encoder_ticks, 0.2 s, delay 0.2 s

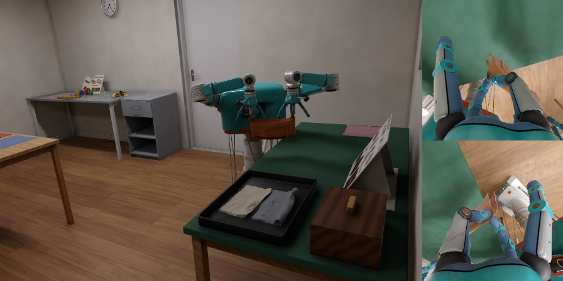R joints 105 37 -65 92 -75 101 86, 436 -56 211, 1 0 -100, -99 10 -1, 0, tips 0 -14 120, 75 0 122, 0 0 118, -76 0 122. L joints 100 53 -65 96 -74 101 62, 462 165 212, 0 -1 -100, 100 -9 0, 0, tips 0 0 118, 83 0 119, 0 -8 121, -76 0 122. Torso joints 320. Base. Camera 2158 -242 635, -96 -2 -29, 0 100 -8
3238,2472,1308,3096,1191,3195,3021,0,0,-14,120,75,0,122,0,0,118,-76,0,122,3189,2656,1304,3143,1209,3200,2749,0,0,0,118,83,0,119,0,-8,121,-76,0,122,320,0,0,2048

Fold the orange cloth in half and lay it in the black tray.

3238,2472,1308,3097,1191,3196,3021,0,0,10,102,75,0,122,0,-30,86,-76,0,122,3189,2657,1305,3144,1208,3200,2749,0,0,-21,99,83,0,119,0,27,85,-76,0,122,320,15,10,1905
